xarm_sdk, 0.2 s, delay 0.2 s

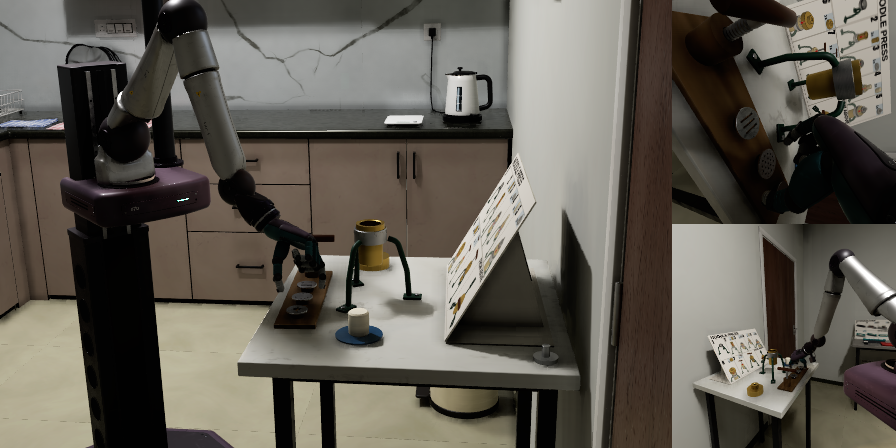R 555 138 50, 45 -24 -86, 48 87 1, 46, tips 15 5 125, 15 88 126, 6 44 75, -10 40 66, -21 39 60. Base. Camera 1874 -752 630, -77 57 -28, 60 80 -3
arm.set_servo_cartesian([555.0, 137.6, 50.2, 179.5, 30.4, 150.8])
arm.set_gripper_position(405)
arm.move_thumb(15.2, 5.1, 124.5)
arm.move_index(14.8, 88.1, 125.8)
arm.move_middle(6.0, 43.5, 74.5)
arm.move_ring(-9.6, 40.5, 66.1)
arm.move_little(-21.4, 38.7, 59.8)
base.move(0.0, 0.0, 0.0)

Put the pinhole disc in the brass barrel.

arm.set_servo_cartesian([555.8, 138.6, 30.0, 179.0, 30.1, 150.0])
arm.set_gripper_position(330)
arm.move_thumb(15.2, 11.9, 124.5)
arm.move_index(14.8, 82.8, 125.8)
arm.move_middle(6.0, 43.5, 74.6)
arm.move_little(-21.2, 38.8, 60.0)
